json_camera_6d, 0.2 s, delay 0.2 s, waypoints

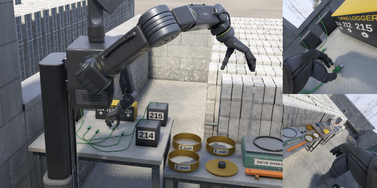R 336 -93 1307, -1 95 32, 100 2 -3, 81, tips 13 -10 103, 18 89 104, 3 90 105, -11 90 102, -24 88 86. L -155 176 2079, -1 95 32, 98 8 -19, 22, tips 13 -22 104, 20 -56 105, 5 -57 105, -8 -34 56, -18 -32 50. Base. Camera 867, 1 -95 -32
{"right": {"position": [0.336, -0.093, 1.307], "rotation": [0.034, -0.321, 0.946, 0.999, 0.025, -0.028], "gripper": 0.081, "thumb": [0.013, -0.010, 0.103], "index": [0.018, 0.089, 0.104], "middle": [0.003, 0.090, 0.105], "ring": [-0.011, 0.090, 0.102], "little": [-0.024, 0.088, 0.086]}, "left": {"position": [-0.155, 0.176, 2.079], "rotation": [0.204, -0.309, 0.929, 0.979, 0.078, -0.189], "gripper": 0.022, "thumb": [0.013, -0.022, 0.104], "index": [0.020, -0.056, 0.105], "middle": [0.005, -0.057, 0.105], "ring": [-0.008, -0.034, 0.056], "little": [-0.018, -0.032, 0.050]}, "base": [0.000, 0.000, 0.000]}

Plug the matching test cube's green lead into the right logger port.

{"right": {"position": [0.336, -0.093, 1.307], "rotation": [0.035, -0.322, 0.946, 0.999, 0.024, -0.028], "gripper": 0.081, "thumb": [0.013, -0.010, 0.103], "index": [0.018, 0.089, 0.104], "middle": [0.003, 0.090, 0.105], "ring": [-0.011, 0.090, 0.102], "little": [-0.024, 0.088, 0.086]}, "left": {"position": [-0.155, 0.189, 2.085], "rotation": [0.193, -0.309, 0.931, 0.981, 0.075, -0.179], "gripper": 0.010, "thumb": [0.013, -0.027, 0.104], "index": [0.020, -0.049, 0.105], "middle": [0.005, -0.050, 0.105], "ring": [-0.008, -0.034, 0.056], "little": [-0.018, -0.033, 0.050]}, "base": [0.000, 0.000, -0.001]}
